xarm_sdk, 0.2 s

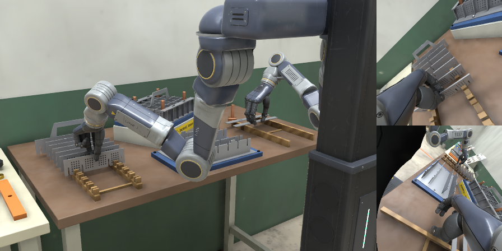R 457 -273 76, -1 0 -100, 1 100 0, 32, tips 15 23 125, 23 70 125, 6 70 125, -10 40 67, -22 39 60. L 492 368 60, 0 0 -100, -100 0 0, 0, tips 15 -40 124, 23 -52 126, 6 -52 125, -10 -40 61, -19 -34 62. Base. Camera -590 765 505, 79 -54 -30, -56 -83 0
right.set_servo_cartesian([456.9, -273.0, 75.9, -179.9, -0.3, 179.7])
right.set_gripper_position(284)
right.move_thumb(15.2, 23.3, 124.6)
right.move_index(23.4, 70.4, 125.1)
right.move_middle(6.4, 70.2, 124.8)
right.move_ring(-9.8, 40.0, 66.5)
right.move_little(-21.6, 39.2, 59.9)
left.set_servo_cartesian([492.3, 367.9, 59.7, 179.8, 0.0, -89.9])
left.set_gripper_position(0)
left.move_thumb(14.8, -40.1, 123.9)
left.move_index(23.5, -51.5, 125.8)
left.move_middle(5.7, -51.8, 124.5)
left.move_ring(-10.2, -40.4, 60.9)
left.move_little(-18.7, -33.9, 61.6)
base.move(0.0, 0.0, 0.0)

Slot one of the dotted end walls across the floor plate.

right.set_servo_cartesian([456.8, -273.0, 76.0, -179.9, -0.3, 179.7])
right.set_gripper_position(286)
right.move_thumb(15.3, 23.0, 123.8)
right.move_index(23.4, 70.6, 125.1)
right.move_middle(6.4, 70.4, 124.8)
right.move_ring(-10.6, 40.0, 66.0)
right.move_little(-21.4, 39.2, 60.0)
left.set_servo_cartesian([491.2, 367.2, 75.1, 179.8, 0.0, -90.4])
left.move_thumb(21.2, -77.7, 101.7)
left.move_index(17.8, -29.5, 114.7)
left.move_middle(4.6, -34.2, 114.0)
left.move_ring(-10.5, -40.5, 60.3)
left.move_little(-17.4, -34.2, 62.1)
base.move(-0.2, 0.0, 0.0)
